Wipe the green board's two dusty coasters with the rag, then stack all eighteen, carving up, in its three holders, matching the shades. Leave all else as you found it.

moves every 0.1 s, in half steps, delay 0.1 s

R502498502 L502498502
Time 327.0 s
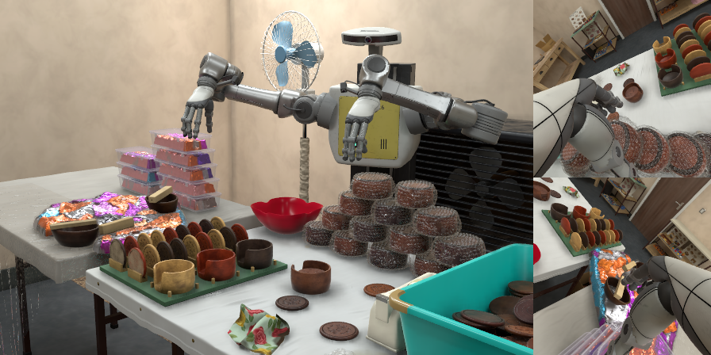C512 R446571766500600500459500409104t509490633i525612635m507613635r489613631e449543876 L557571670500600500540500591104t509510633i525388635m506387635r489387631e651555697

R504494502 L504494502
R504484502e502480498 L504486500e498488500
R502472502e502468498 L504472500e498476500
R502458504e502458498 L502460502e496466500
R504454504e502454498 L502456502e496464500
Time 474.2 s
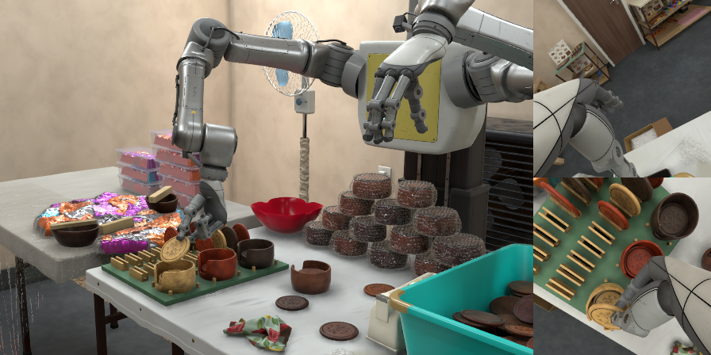C512 R452612599442564450548577542000t517540634i519558635m507548568r489546561e461503672 L549532497500600500570500571104t509510633i525388635m506387635r489387631e648516533

R492532496t502510497i501489496r500501500
R496516498t500504499i500496499r500501500
R498504502t500499500i500501500r500499500
R500498502r500499500
Rt500499500i500501500
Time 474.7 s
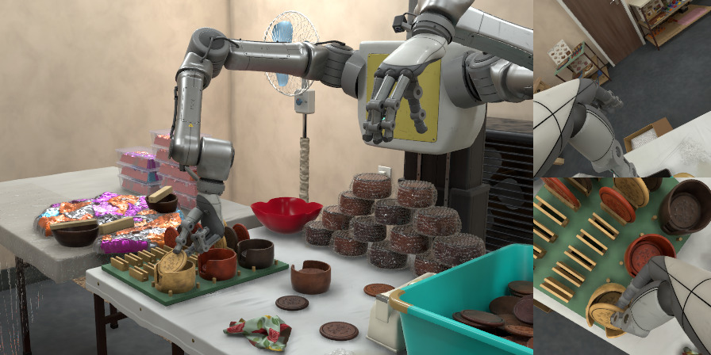C512 R451616598442564450548577542000t517538634i518560635m507548568r489546561e461507671 L549532497500600500570500571104t509510633i525388635m506387635r489387631e648516533

hold
Rt500497500i500503500
Rt499496499i500504499
Rt500497500
Rt500499500i500502500
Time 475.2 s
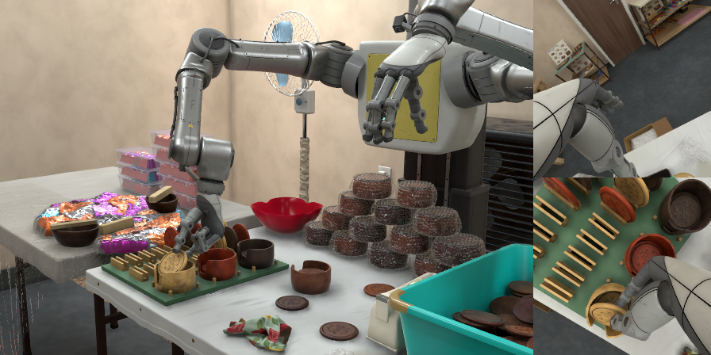C512 R451616598442564450548577542005t516535634i518564635m507548568r489546561e461507671 L549532497500600500570500571104t509510633i525388635m506387635r489387631e648516533

hold
Rt500501500
Ri500499500
hold
hold
R514484516506500492500
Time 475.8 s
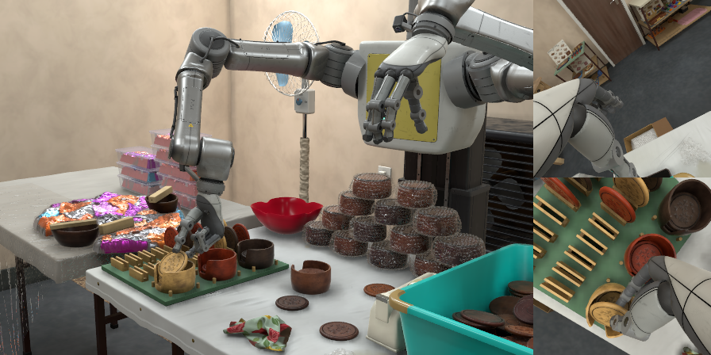C512 R451616598442564450548577542005t516535634i518564635m507548568r489546561e461507671 L549532497500600500570500571104t509510633i525388635m506387635r489387631e648516533

R525470528514500484500
R515454538520500478500
R503448550524500474500i499501500m500500502r500499503
R485462564523500472500t500499500i499502500m500497505r500499506
R473482579523502472500i499502500m500499508r501498507
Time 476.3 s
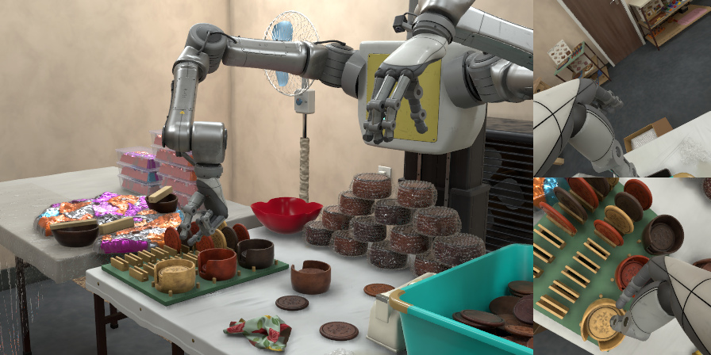C512 R454607608455580461560560553005t516535634i518565635m507548569r489545562e458503682 L549532497500600500570500571104t509510633i525388635m506387635r489387631e648516533

R466494587525502472500i499501500m500500504r501499506
R462498591525500470500m500500503r500499504e489520536
R462500593525500470500m500500502r500500503
R462500591525500472500
R464502591525500472500m500500502
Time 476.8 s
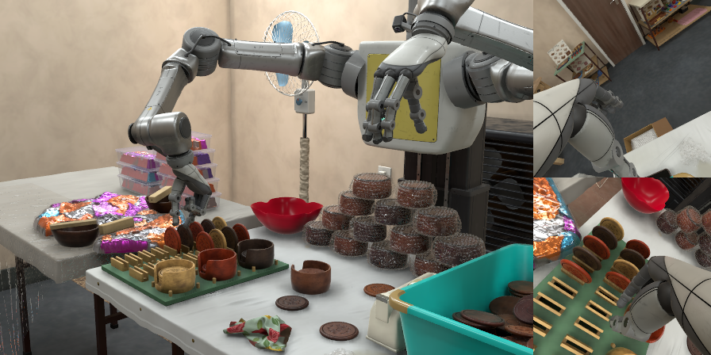C512 R446607632479596481573528563006t516535634i517566635m507546576r489543570e454508693 L549532497500600500570500571104t509510633i525388635m506387635r489387631e648516533

R464504589526500474500m500500502
R469514573522500478500m500500502
R479524554516500484500m500500502
R491518530510500492500m500500502
R498504512m500501502
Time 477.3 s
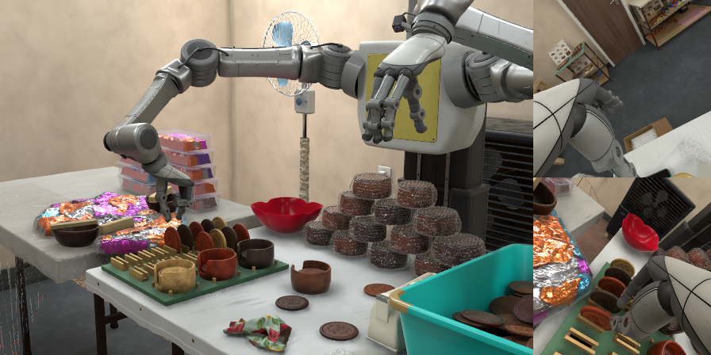C512 R438610651500600499576501566006t516535634i517566635m507546579r489543571e454515695 L549532497500600500570500571104t509510633i525388635m506387635r489387631e648516533

hold
hold
R500516502500502500500t500501500i500499500
R500532502t500504500i500496500
R502536502i500496500
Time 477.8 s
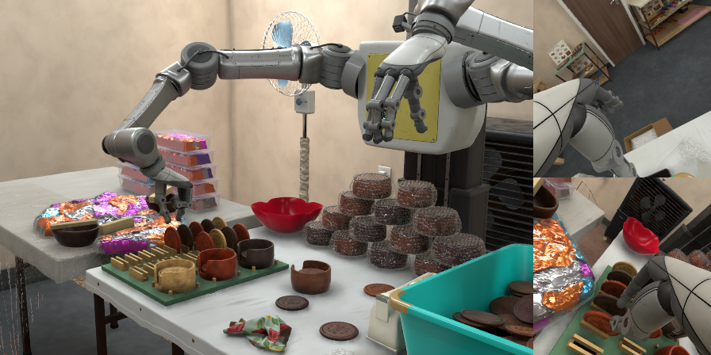C512 R438613651500600500576500565005t516535634i517566635m507547580r489543571e454518694 L549532497500600500570500571104t509510633i525388635m506387635r489387631e648516533

R502526502t501504500i501495500
R502514502t501504500i501495500
Rt500499500i501495500
Ri500495500
Rt500504499i500498499
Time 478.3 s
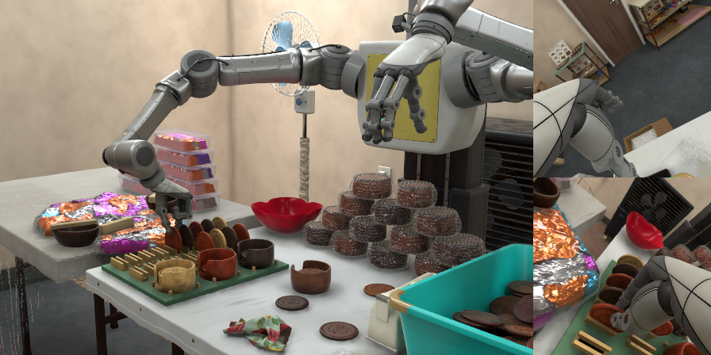C512 R438618651500600500576500565000t516537635i518559636m507547580r489543571e454521693 L549532497500600500570500571104t509510633i525388635m506387635r489387631e648516533

R502496502t501511497i501494497m500500498r500500499
R502488502t502516495i502490495m500500496r500500497
R502474502t501516495i502487495
R502452502t501515495m500500497r500500497
R504436502498500502500t501514495m500500497r500500497e500456510
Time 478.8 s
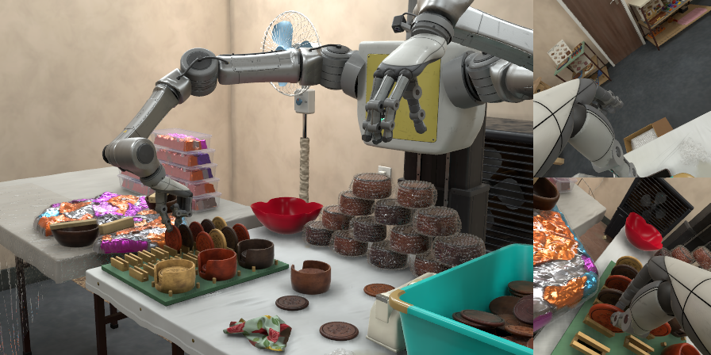C512 R438614651500600500576500565000t517540634i518559635m507547577r489544568e454517695 L549532497500600500570500571104t509510633i525388635m506387635r489387631e648516533

R512426506490500512500t501513496m500500497r500500497e499432534
R526422506482500522500t501513496m500500497r500500497
R544436489476500526500t501513496m500500497r500501497
R559464467476500526500t501514495m500500497r500501497
R569486443476500526500t501514495m500500497
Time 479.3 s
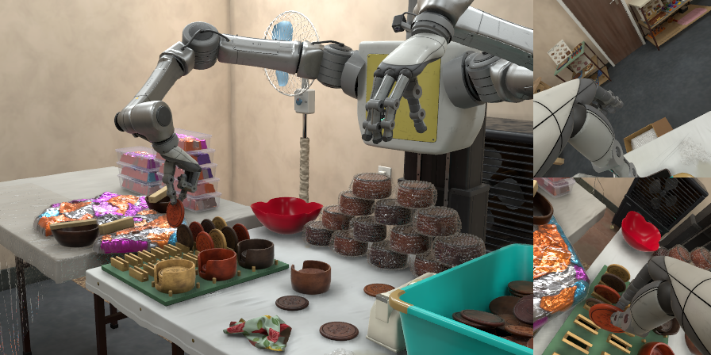C512 R445597649482597486574523564000t517540634i518558635m507548572r489544563e454499707 L549532498500600500570500571104t509510633i525388635m506387635r489387631e648516533

R577502429476500526500t501514495m500500497r500501498
R581510424474500524500t501513496m500501497
R581510424474500526500t501513496r500501499e509484438
R581514426476500526500t501513496r500501499e514484418
R575518429476498524500t501514495e520488408
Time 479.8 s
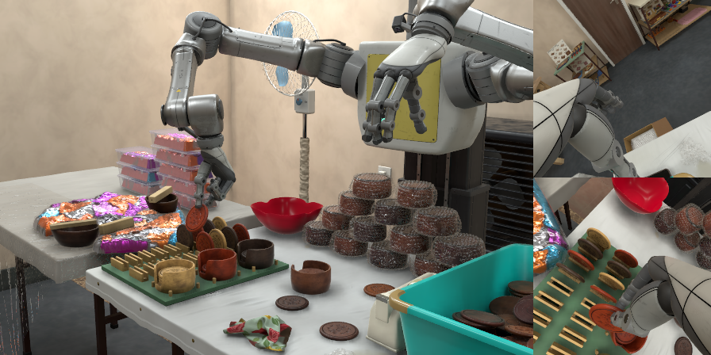C512 R464598629458584466564554555000t517540634i518558635m507549568r489546561e457493694 L549532497500600500570500571104t509510633i525388635m506387635r489387631e648516533

R557532445482498518500t501514495e516506420
R537540467488500510500t501514495e513518438
R518530488494500504500t501513496e505520466
Rt501513496
Rt500513496
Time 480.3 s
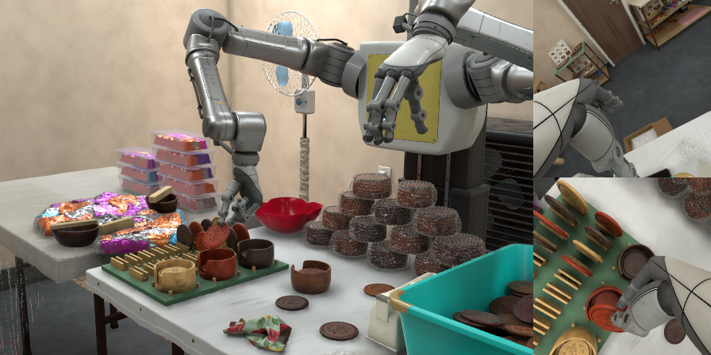C512 R474605617449574456556568548000t517540634i518558635m507549568r489546560e460495681 L549532497500600500570500571104t509510633i525388635m506387635r489387631e648516533

R500498504t500514495
R500504502t500514495
R496526500t500514495
R494546500t500513495
R494548498t500513495
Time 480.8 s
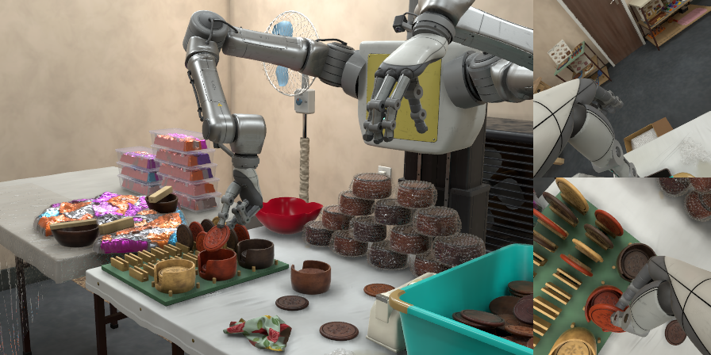C512 R474609617449574456556567548000t517540634i518558635m507549568r489546560e459499679 L549532497500600500570500572104t509510633i525388635m506387635r489387631e648516533

R494540498t500510497i502490496
R496522498t500504499i501497499
Rt500500501i500501500
Rt500499500
Ri499501500
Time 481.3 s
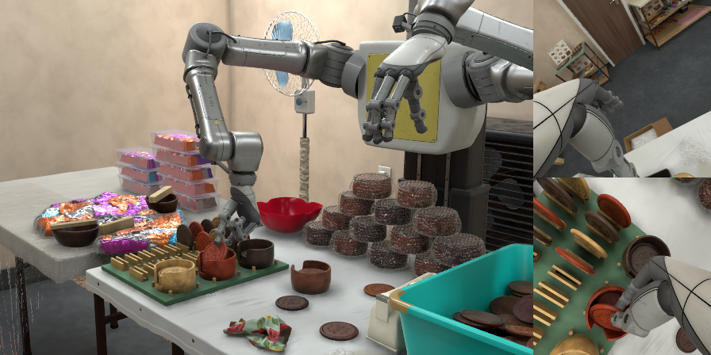C512 R472616616449574456556567548000t517539635i518560636m507549568r489546560e459503677 L549532497500600500570500571104t509510633i525388635m506387635r489387631e648516533

Rt500499499
Rt500498500i500503500
Rt499496500i499507500m500499503r500499503
Ri499506500m500499505r500498506
Rt500498500m500499508r500497507
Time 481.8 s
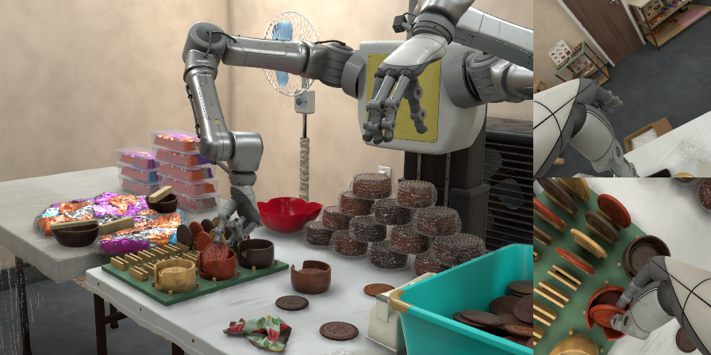C512 R472616616449574456556567548006t516535634i517566635m507548571r489545563e459503677 L549532497500600500570500571104t509510633i525388635m506387635r489387631e648516533

Rr500499506
Rm499501504r500500505
Rm499500502
Rm500500502r500500502
Rm500500502
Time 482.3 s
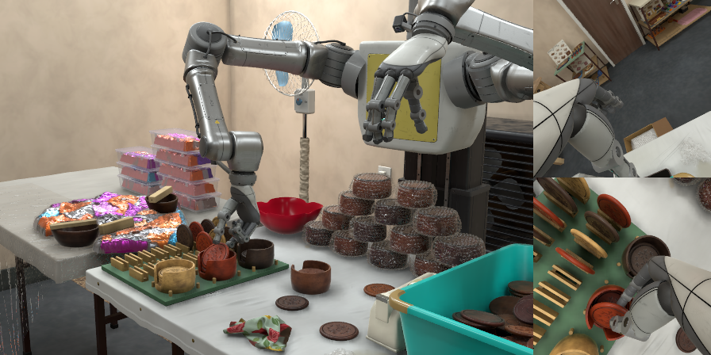C512 R472616616449574456556567548007t516534634i516567636m507547578r489544571e459503677 L549532497500600500570500571104t509510633i525388635m506387635r489387631e648516533

R502496504m500500502
R512484514506500494500m500500502
R518468524512500486500
R509456532518500480500m500500501
R493452536524500474500
R479466538525500472500
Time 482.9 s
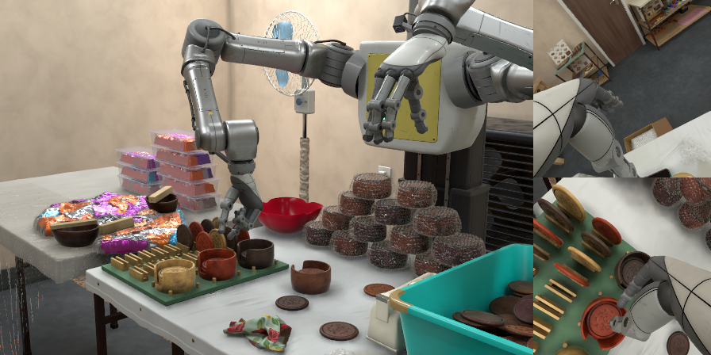C512 R475608623460585466564552556007t516534634i517567636m507547580r489544571e457500685 L549532497500600500570500571104t509510633i525388635m506387635r489387631e648516533

R469482541523502472500
R463494541523502472500
R461500539525500472500
R459504541525500472500
R461504539523500472500
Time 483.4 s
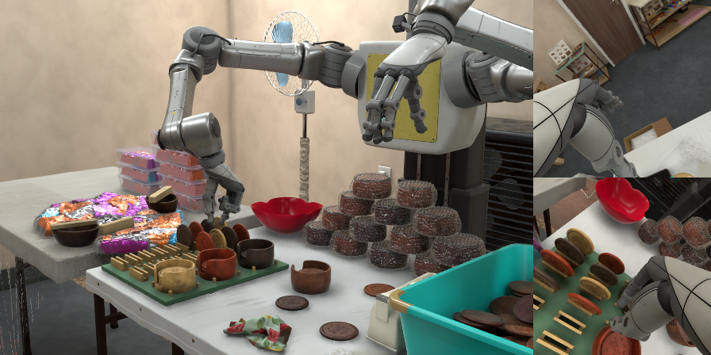C512 R466607634485598487574520564007t516534634i517567636m507547580r489544571e455507691 L549532497500600500570500571104t509510633i525388635m506387635r489387631e648516533

R465514535522500476500
R473524531518500480500
R484518518510500488500
hold
R502500504502500502500
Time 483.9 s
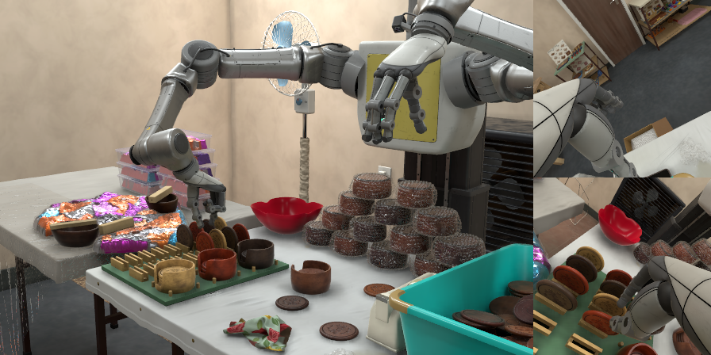C512 R460610640501600499576500565007t516534634i517567636m507547580r489544571e455514690 L549532497500600500570500571104t509510633i525388635m506387635r489387631e648516533

hold
hold
R500516502t500502500i500498500e504510484
R498532502t501505500i501495500
R500534502i501495500
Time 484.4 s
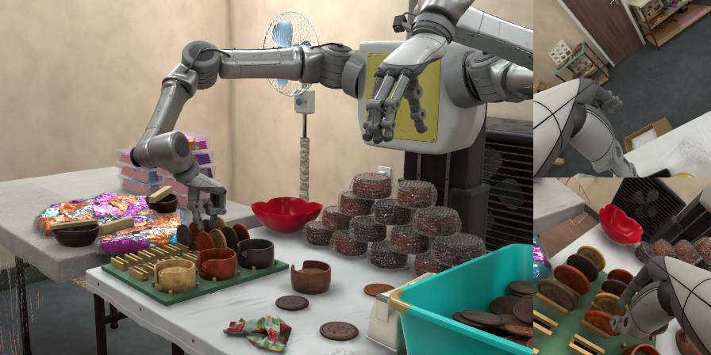C512 R461614640500600500576500565004t516536634i517565636m507547580r489544571e455516688 L549532497500600500570500571104t509510633i525388635m506387635r489387631e648516533

R500526504t501505500i501494500
R502514504t501504500i501495500
Rt500499500i500495500
Rt500502499
Rt501508497i501494497m500500499r500500499
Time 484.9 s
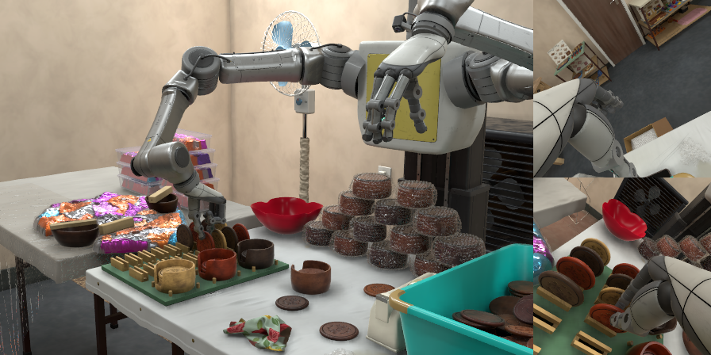C512 R461618640500600500576500565000t516537635i517559636m507547580r489544571e455518688 L549532497500600500570500571104t509510633i525388635m506387635r489387631e648516533

R500496502t502515495i502490495m500500496r500500497
R500488500t502517494i503487494
R500474502t501516495i502487495m500500497r500500497
R502454502t501514496m500500497r500500497
R504438502498500502500t501514496m500500497r500500497
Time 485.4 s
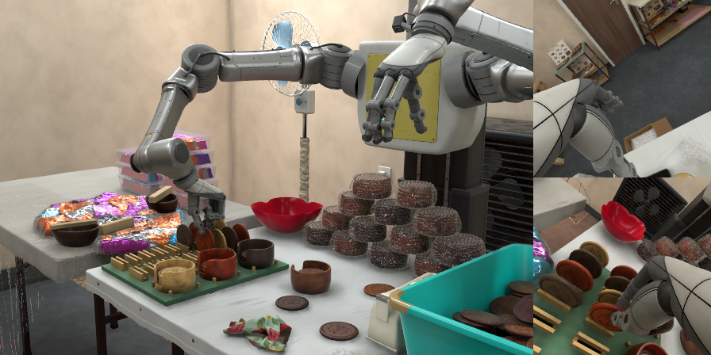C512 R460613640500600500576500565000t517540634i518559635m507547575r489544567e455515689 L549532497500600500570500571104t509510633i525388635m506387635r489387631e648516533

R510428506490500510500t501514496m500500497r500500497
R518428510482500520500t501514495m500500497r500501497
R524442502478500526500t501514495m500500497r500501497
R526462490476500526500t501514495m500500497r500501497
R526482478476500526500t501514495m500500497r500501498
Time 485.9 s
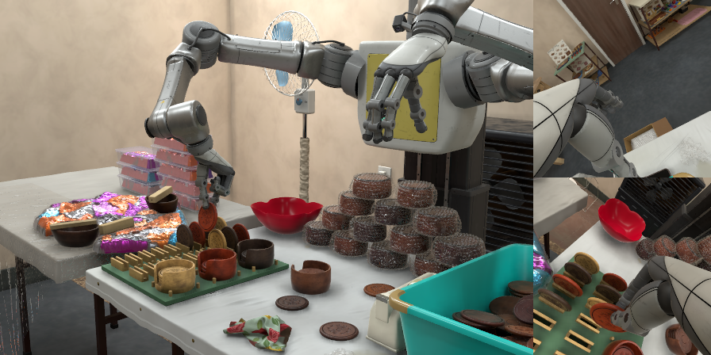C512 R464597639481597484573525563000t517541634i518559635m507548570r489545562e455499700 L549532498500600500570500571104t509510633i525388635m506387635r489387631e648516533

R525496472478500524500t501514495m500501497e506476492
R527504467478500524500t501514495r500502499e508478478
R527508465476500526500t501513495
R527510465476498526500t501513495
R527512463476498526500t501514495
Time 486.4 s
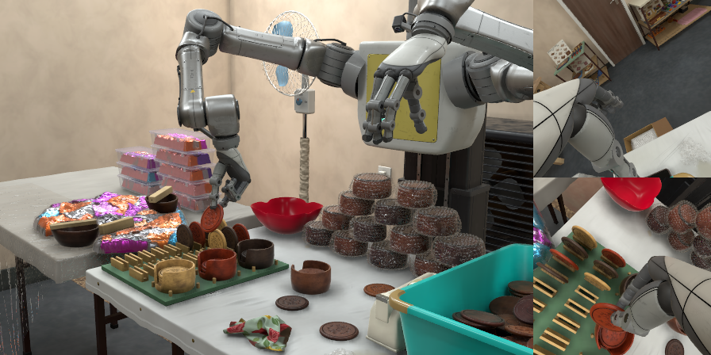C512 R470598629458584465563555555000t517540634i518559635m507549568r489547560e457493695 L549532497500600500570500571104t509510633i525388635m506387635r489387631e648516533

R525516464476500526500t501514496
R523522464476500524500t501514496
R519534470480500520500t501514495
R516542480486500514500t501514495
R508530490492500508500t501514495
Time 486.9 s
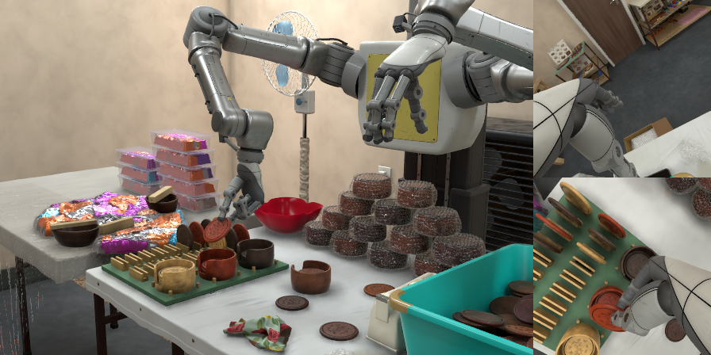C512 R475606619443565451550576543000t517541634i518559635m507549568r489547560e460494680 L549532497500600500570500571104t509510633i525388635m506387635r489387631e648516533

Rt500514495
Rt500514495
Rt500514495
R502500504t500514495
Rt500514495
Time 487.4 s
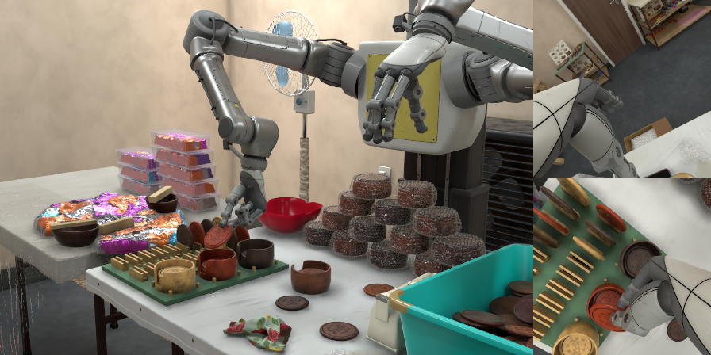C512 R475607618442564450549577542000t517541634i518559635m507549568r489547560e460495679 L549532497500600500570500571104t509510633i525388635m506387635r489387631e648516533

R498512502t500514495e502508490
R494532500t500514495i503486494e502522482
R492542496t500514495
R490536494t500514495
R492524496t500507498i500493498
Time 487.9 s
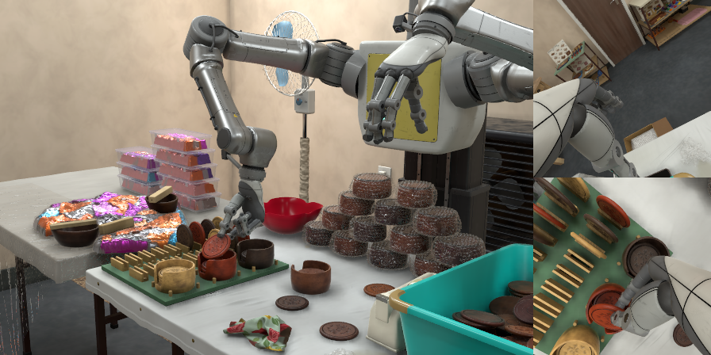C512 R473615617442564450549577542000t517540634i519558635m507549568r489547560e460501676 L549532497500600500570500571104t509510633i525388635m506387635r489387631e648516533

R498510500t500500501i499500500
Rt500499500i499500500
Ri500501500
Rt500500499
Rt500499499i500501499
